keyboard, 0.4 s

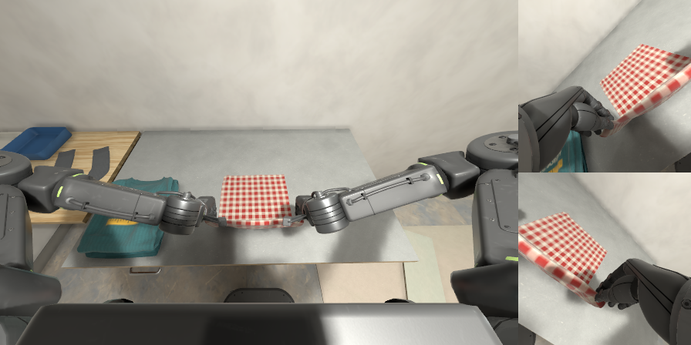R 128 520 226, 1 99 -14, -1 14 99, 0, tips 13 35 106, 18 44 106, 6 44 107, -10 38 102, -24 40 92. L -148 520 223, 1 99 -13, 2 -13 -99, 0, tips 12 -36 106, 18 -44 106, 4 -43 106, -11 -38 102, -23 -40 92. Base. Head 0 52. Camera 1529, 0 79 61, 100 0 0

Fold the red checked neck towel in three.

R> f11 s13 k1 L> d1 f12 s13 k1
